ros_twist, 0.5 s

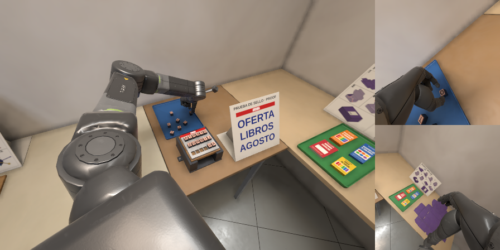R 539 -216 646, 0 0 -100, 100 0 0, 96, tips 15 -12 123, 21 106 124, 4 106 125, -13 107 122, -28 104 102. L 465 582 45, 0 0 -100, -27 -96 0, 14, tips 15 -26 125, 16 -67 125, 6 -44 74, -10 -40 66, -22 -39 59. Base. Head 52 47. Camera 42 66 624, 42 54 -73, 79 -61 0

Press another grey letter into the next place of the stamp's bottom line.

right_twist: {linear: {x: 0.000, y: 0.000, z: 0.000}, angular: {x: 0.00, y: 0.00, z: 0.00}}
right_gripper: {position: 0.096}
right_thumb: {thumb_x: 0.000, thumb_y: 0.000, thumb_z: 0.000}
right_index: {index_x: 0.000, index_y: 0.000, index_z: 0.000}
right_middle: {middle_x: 0.000, middle_y: 0.000, middle_z: 0.000}
right_ring: {ring_x: 0.000, ring_y: 0.000, ring_z: 0.000}
right_little: {little_x: 0.000, little_y: 0.000, little_z: 0.000}
left_twist: {linear: {x: -0.001, y: -0.002, z: -0.017}, angular: {x: 0.00, y: -0.02, z: 0.00}}
left_gripper: {position: 0.014}
left_thumb: {thumb_x: 0.000, thumb_y: 0.000, thumb_z: 0.000}
left_index: {index_x: 0.000, index_y: 0.000, index_z: 0.000}
left_middle: {middle_x: 0.000, middle_y: 0.000, middle_z: 0.000}
left_ring: {ring_x: 0.000, ring_y: 0.000, ring_z: 0.000}
left_little: {little_x: 0.000, little_y: 0.000, little_z: 0.000}
cmd_vel: {linear: {x: 0.000, y: 0.000}, angular: {z: 0.000}}
head: {pan: 0.00, tilt: 0.00}
